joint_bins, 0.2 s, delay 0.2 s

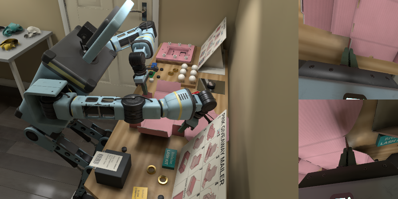R joints 128 1 -95 27 -71 112 -147, 620 -109 47, -44 3 -90, -7 -100 0, 3. L joints 144 40 -98 137 -91 82 -87, 398 132 69, 21 -2 -98, -7 -100 0, 2. Torso joints 252. Base. Camera 627 -961 844, -15 79 -59, 98 19 0

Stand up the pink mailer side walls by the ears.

133 152 131 181 127 110 154 0 126 127 131 116 143 130 116 0 128 128 128 128
